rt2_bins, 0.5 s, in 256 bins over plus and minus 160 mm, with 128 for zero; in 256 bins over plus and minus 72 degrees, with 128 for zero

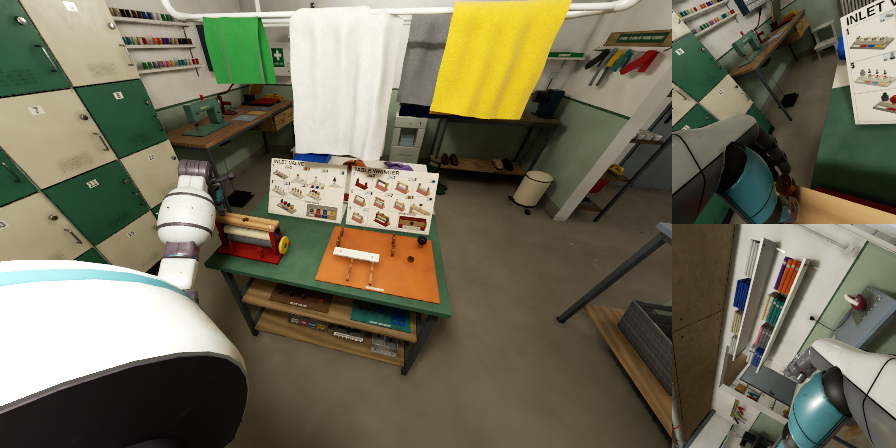R 396 -562 411, 91 39 15, 39 -92 3, 119, tips 21 -14 152, 30 130 154, 6 130 155. L 463 930 194, 0 -1 -100, -42 -91 1, 32, tips 21 -32 153, 30 -84 155, 6 -85 154. Base. Head 37 39. Camera 133 52 750, 62 47 -63, 61 -79 0

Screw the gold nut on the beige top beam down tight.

0 128 128 128 128 128 128 0 128 128 128 128 128 128 128 128 128 128 129 127 128 128 199 215 128 123 128 127 132 128 128 134 128 128 128 128 128 128
